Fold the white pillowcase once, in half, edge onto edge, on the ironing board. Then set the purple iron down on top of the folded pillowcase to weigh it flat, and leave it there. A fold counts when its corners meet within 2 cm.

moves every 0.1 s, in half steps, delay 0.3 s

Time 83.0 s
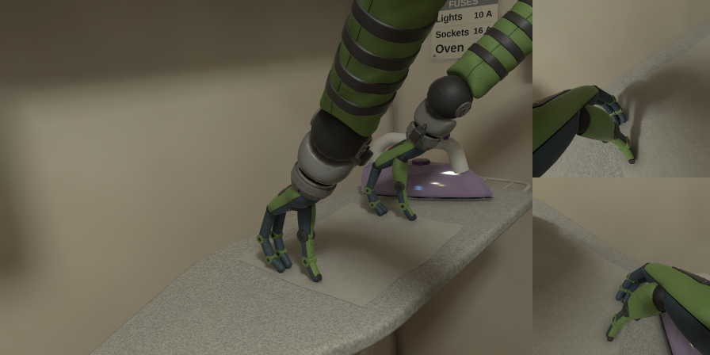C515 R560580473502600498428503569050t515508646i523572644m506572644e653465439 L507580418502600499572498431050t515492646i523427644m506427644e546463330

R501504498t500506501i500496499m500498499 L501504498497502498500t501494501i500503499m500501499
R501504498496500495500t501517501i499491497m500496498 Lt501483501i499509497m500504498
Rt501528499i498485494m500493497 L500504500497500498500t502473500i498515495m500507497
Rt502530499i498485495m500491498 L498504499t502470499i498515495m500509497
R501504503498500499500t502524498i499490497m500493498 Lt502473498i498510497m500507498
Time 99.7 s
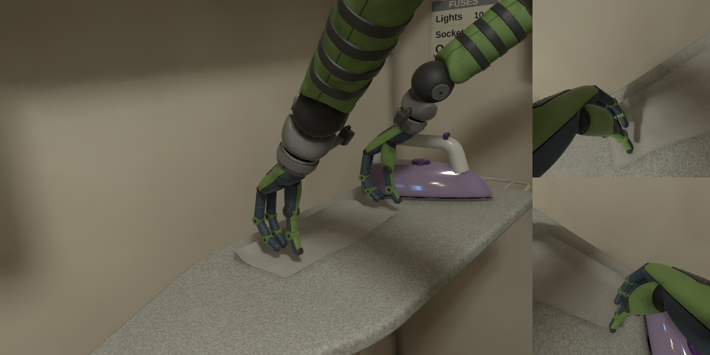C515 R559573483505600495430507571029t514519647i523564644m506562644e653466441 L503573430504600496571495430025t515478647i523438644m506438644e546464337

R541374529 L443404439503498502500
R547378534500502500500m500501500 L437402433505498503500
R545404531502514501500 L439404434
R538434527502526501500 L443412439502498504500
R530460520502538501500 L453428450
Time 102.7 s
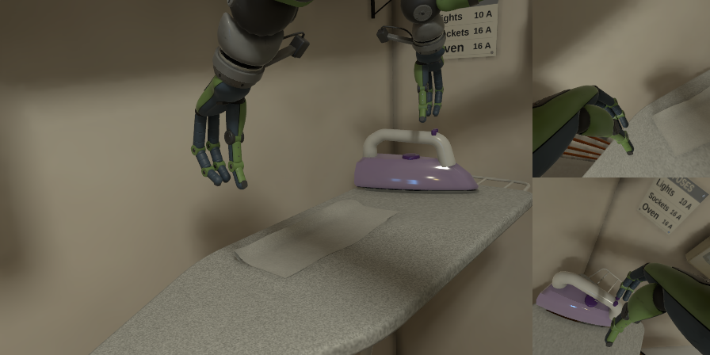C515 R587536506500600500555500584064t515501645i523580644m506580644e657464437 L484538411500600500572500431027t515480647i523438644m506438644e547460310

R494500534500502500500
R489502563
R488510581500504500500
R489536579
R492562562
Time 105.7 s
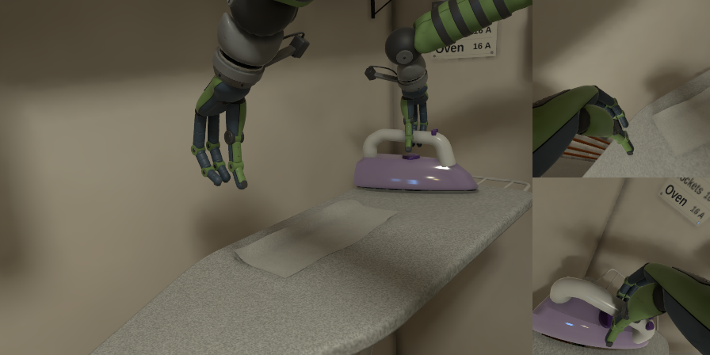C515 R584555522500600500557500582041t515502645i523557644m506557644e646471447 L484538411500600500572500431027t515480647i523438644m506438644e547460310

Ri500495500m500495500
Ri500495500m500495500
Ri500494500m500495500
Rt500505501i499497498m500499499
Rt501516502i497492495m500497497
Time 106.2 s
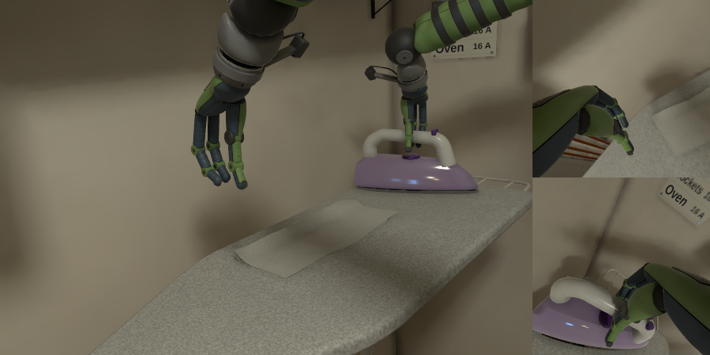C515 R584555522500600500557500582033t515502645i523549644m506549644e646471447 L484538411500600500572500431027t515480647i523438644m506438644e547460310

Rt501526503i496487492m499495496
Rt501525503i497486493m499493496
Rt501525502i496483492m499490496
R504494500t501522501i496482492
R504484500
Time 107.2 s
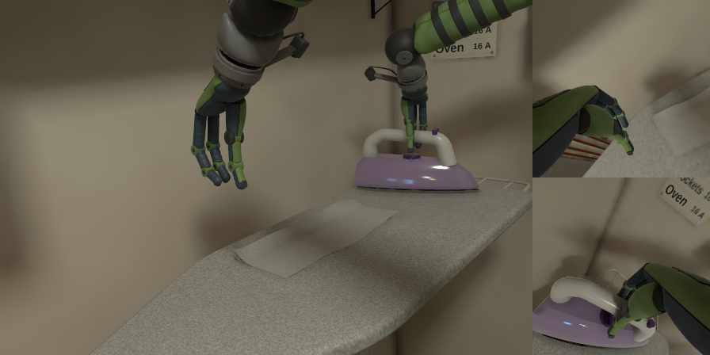C515 R584555522501600500557500582020t513512648i523548644m505546644e646471446 L484538411500600500572500431027t515480647i523438644m506438644e547460310

R501420498
R501436498
R500460496
hold
hold
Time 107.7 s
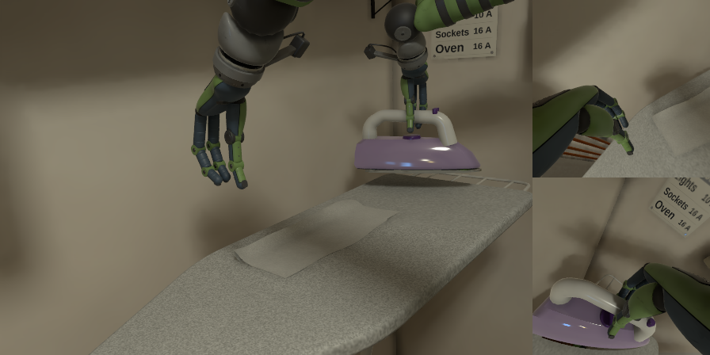C515 R584541522500600500557500582020t513512648i523548644m505546644e648469444 L484538411500600500572500431027t515480647i523438644m506438644e547460310

R501488498
hold
hold
R495490493502498501500
R488490484502494501500
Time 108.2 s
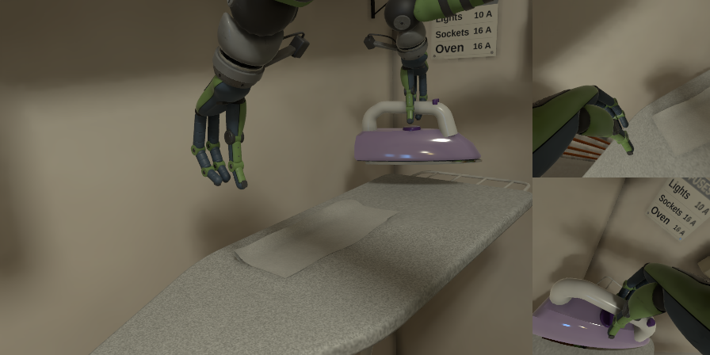C515 R584538522500600500557500582020t513512648i523548644m505546644e648469444 L484538411500600500572500431027t515480647i523438644m506438644e547460310

R478490474500486500500t502519501m500493496
R468490463500480500500
R456490452500472500500
R448490442500468500500
R441490434500462500500
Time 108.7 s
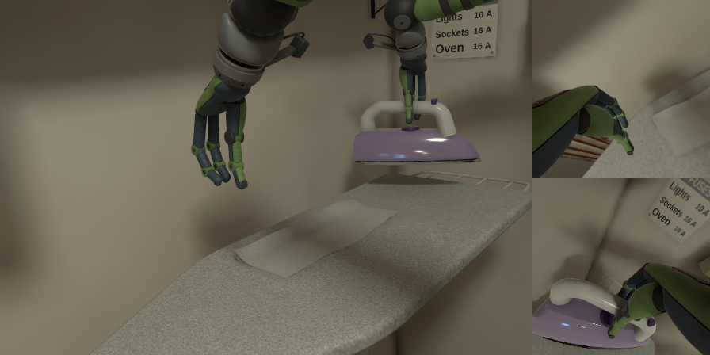C515 R582538520500600500553500585019t514513648i523548644m505546644e648468443 L484538411500600500572500431027t515480647i523438644m506438644e547460310

R437490429500460500500
R435492428499460502500
R435492428499460502500
R435492428499460502500
R435490428502460501500
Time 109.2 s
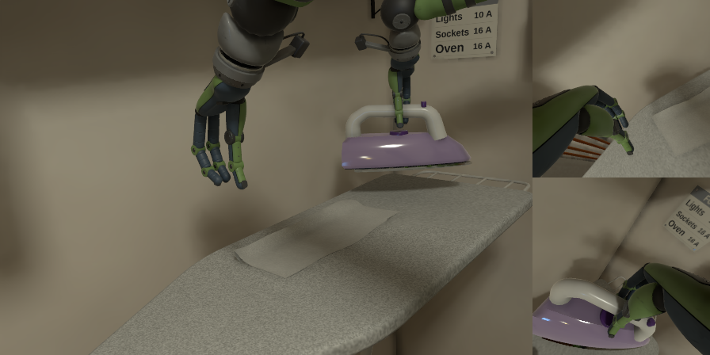C515 R571538508501600500532500595019t514513648i523548644m505546644e648466439 L484538411500600500572500431027t515480647i523438644m506438644e547460310

R434490427502460501500e493500496
R434490430500458500500e490500497
R434490430499458502500t502517500i496482491e488502497
R434490430499458502500
R435490428499460502500
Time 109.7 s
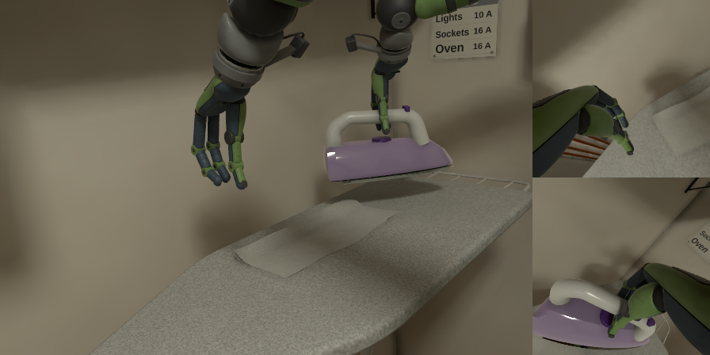C515 R558538494500600500504500600019t514513648i523548644m505546644e647465437 L484538411500600500572500431027t515480647i523438644m506438644e547460310

R435490428500460500500
R435490428500460500500t502518500m500494496
R435490428499460502500
R435490428499460502500
R435490428499460502500
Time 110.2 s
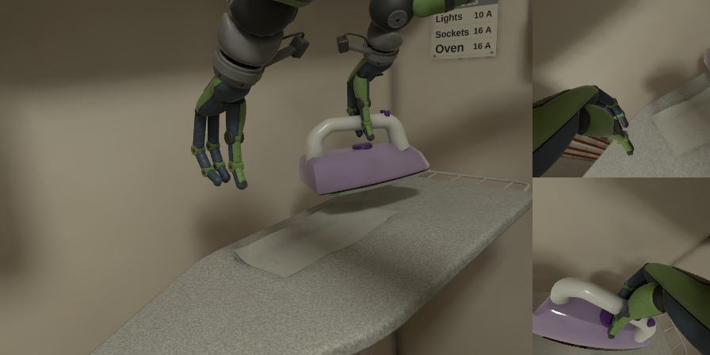C515 R544539481501600500476500597020t514512648i522548644m505546644e644466436 L484538411500600500572500431027t515480647i523438644m506438644e547460310

R436490431502460501500
R439490434501460503500
R446490438499464502500
R454490448499470502500
R466488459500478500500
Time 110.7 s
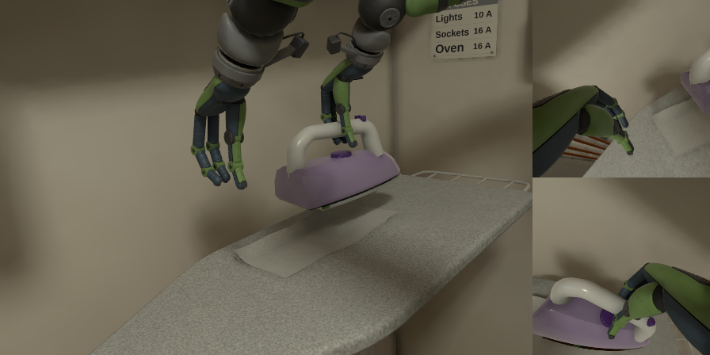C515 R531538467500600500450500587021t513511647i522548645m505546644e639467435 L484538411500600500572500431027t515480647i523438644m506438644e547460310

R476490470500484500500t502517501i497482491m500494497
R486492480500490500500
R494490490
hold
hold
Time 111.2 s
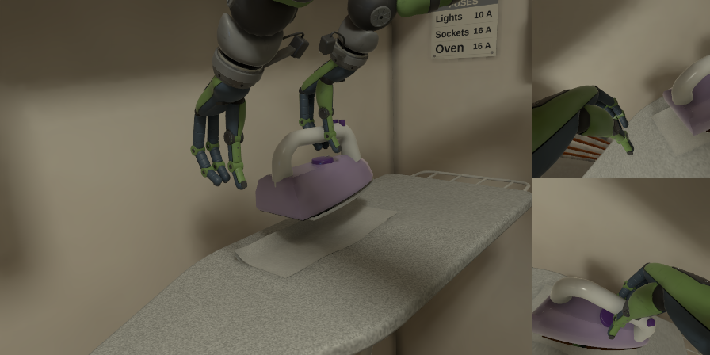C515 R523538458500600500436500577021t514511647i522548644m506547644e635468435 L484538411500600500572500431027t515480647i523438644m506438644e547460310

hold
R503500499
R504508498
R504520498
R504528498
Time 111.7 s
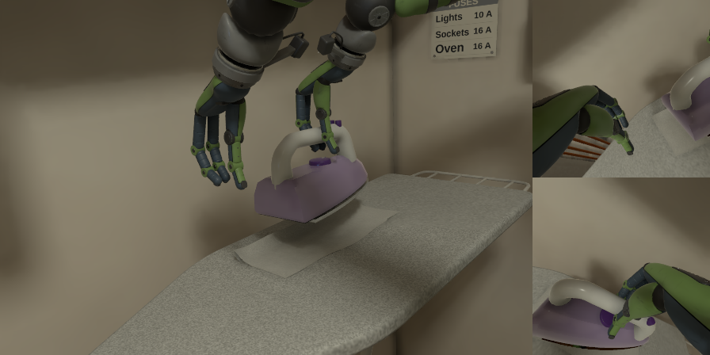C515 R522538457500600500435500576021t513512647i523548644m506547644e635468435 L484538411500600500572500431027t515480647i523438644m506438644e547460310

R504534498
R503536499e490508513
R503538499
R503536499
R503530499
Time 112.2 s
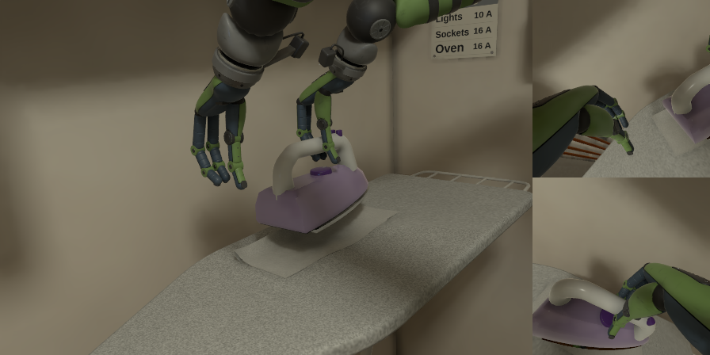C515 R522545457500600500435500576021t513512647i523548644m506547644e634469436 L484538411500600500572500431027t515480647i523438644m506438644e547460310

R503520499
R503512499
R503510499t503517501i497483492
hold
R501506498t502513501i497487494m500495498
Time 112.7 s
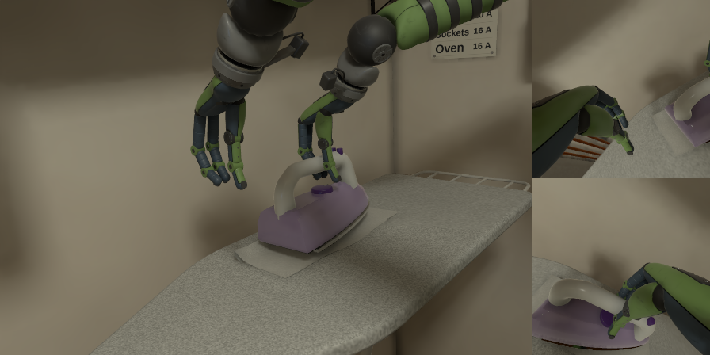C515 R522552457500600500435500576021t513512647i523548644m506547644e633470437 L484538411500600500572500431027t515480647i523438644m506438644e547460310

Rt500504500i497496498m500498499
R503498499t500499500i498501500m500500499
Rt500499500i499501500m500501499
Rt501499500i499501499m500501499
Rt501499500i499502499m500502499
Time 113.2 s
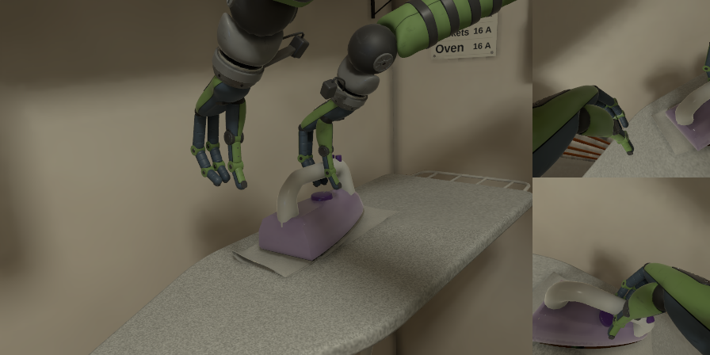C515 R522555457500600500434500576023t513510647i524549645m506548645e632470437 L484538411500600500572500431027t515480647i523438644m506438644e547460310

Rt501495499i500506499m499506499
R503496499t501488498i500514499m499517500
Rt502481496i499521499m499530498
Rt501486497i500522500m500523498
Rt501495498i500515500m501513499
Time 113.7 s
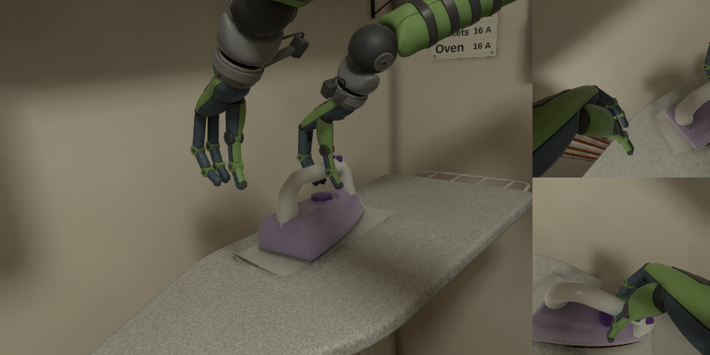C515 R522555457500600500435500576035t514505646i523555644m506554645e632470437 L484538411500600500572500431027t515480647i523438644m506438644e547460310

Rt500502500m501502500
Rt500504501i500502500
Rt500504501
Rt500504501
Rt500504501
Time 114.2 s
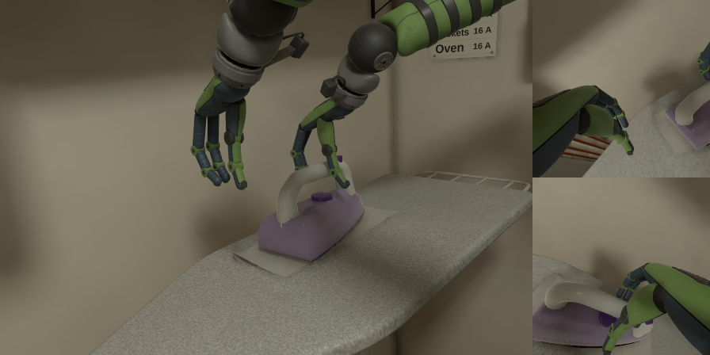C515 R522555457500600500435500576074t515491643i523580644m506581643e632470437 L484538411500600500572500431027t515480647i523438644m506438644e547460310

Rt500504501
Rt500505501
hold
Rt500503500
hold
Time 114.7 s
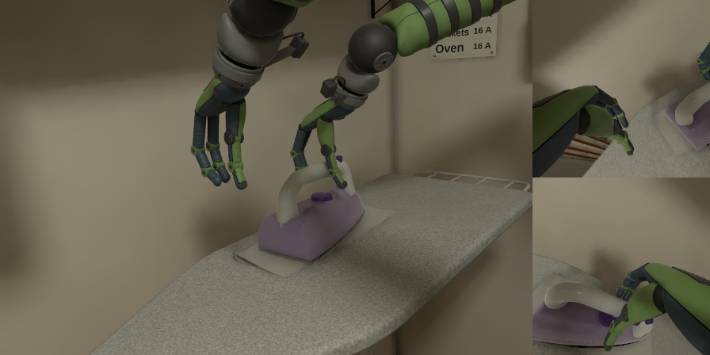C515 R522555457500600500435500576068t515498645i523580644m506580643e632470437 L484538411500600500572500431027t515480647i523438644m506438644e547460310

hold
hold
R503484499
R503466499
R501438498
R504416498
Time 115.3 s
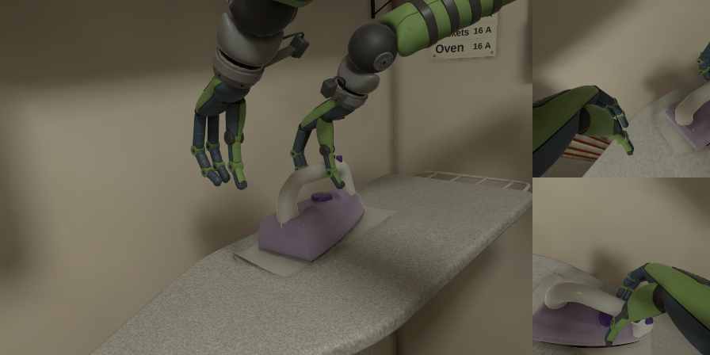C515 R522554457500600500435500576063t515502645i523580644m506580643e632470437 L484538411500600500572500431027t515480647i523438644m506438644e547460310

R516404496
R537406489
R568430482500498500500
R598456474500496500500
R619478470500494500500
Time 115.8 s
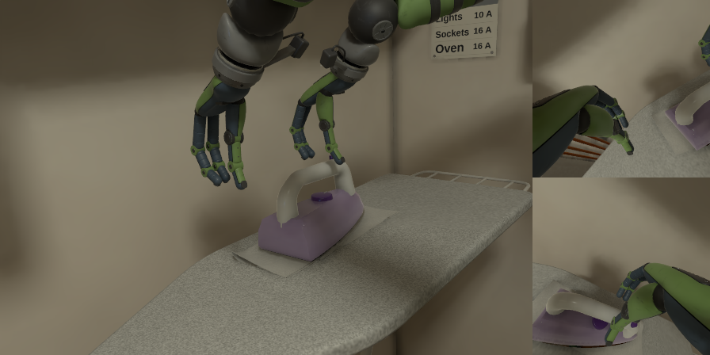C515 R524540457500600500435500576063t515502645i523580644m506580643e637467435 L484538411500600500572500431027t515480647i523438644m506438644e547460310

R630488467500494500500
R634494464500494500500
R632496463500494500500
R628496466498494499500
R618496469
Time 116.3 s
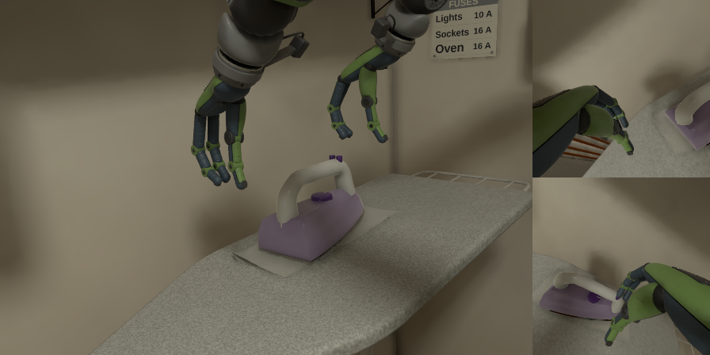C515 R546534451499600500432499573063t515502645i523580644m506580643e659460429 L484538411500600500572500431027t515480647i523438644m506438644e547460310

R596496475498496499500
R571498481
R544498488
hold
hold
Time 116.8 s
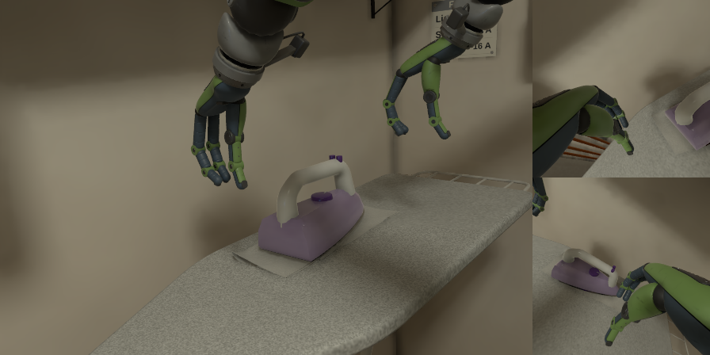C515 R567533445499600500430500571063t515502645i523580644m506580643e680457420 L484538411500600500572500431027t515480647i523438644m506438644e547460311

hold
hold
hold
hold
hold
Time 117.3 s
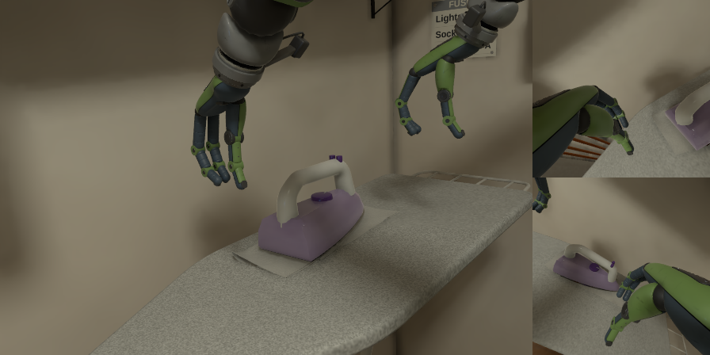C515 R570533445500600500430500571063t515502645i523580644m506580643e683457418 L484538411500600500572500431027t515480647i523438644m506438644e547460311

hold
hold
hold
hold
hold
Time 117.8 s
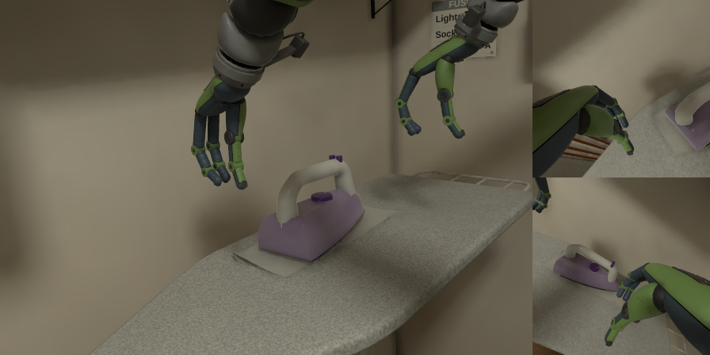C515 R570533445500600500430500571063t515502645i523580644m506580643e683457418 L484538411500600500572500431027t515480647i523438644m506438644e547460311

done
